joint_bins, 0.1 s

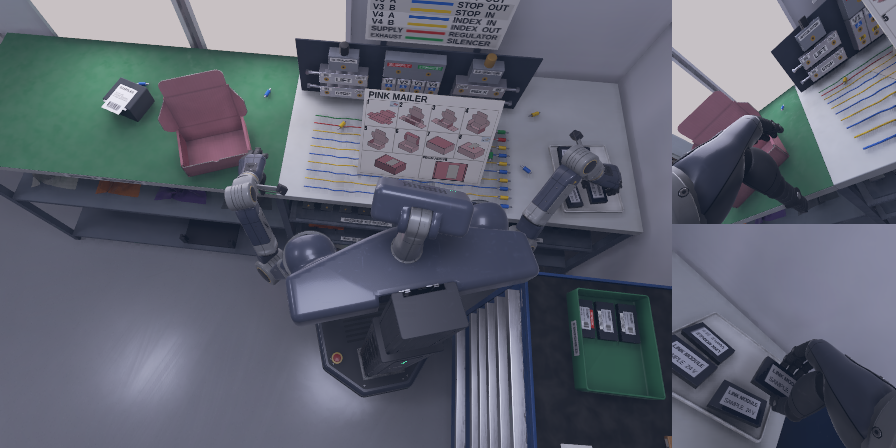R joints 85 46 -24 96 -9 -100 32, 221 -702 966, -2 -17 -98, -14 -98 17, 40, tips 15 21 124, 21 77 125, 4 77 125, -12 76 122, -27 74 109. L joints 49 34 -15 122 44 -104 -13, 448 308 990, 26 -6 -96, -94 20 -26, 96, tips 14 12 123, 21 -106 124, 4 -106 125, -12 -107 122, -28 -103 103. Torso joints 521. Base. Camera -234 196 2140, 38 -6 -92, -19 -98 -1

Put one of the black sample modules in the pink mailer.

128 128 128 129 128 127 128 68 128 128 128 128 128 128 128 128 128 128 128 128 128 128 128 128 128 128 127 128 128 127 255 128 128 128 128 128 128 128 128 128 128 128 128 128 128 128 128 129 132 128
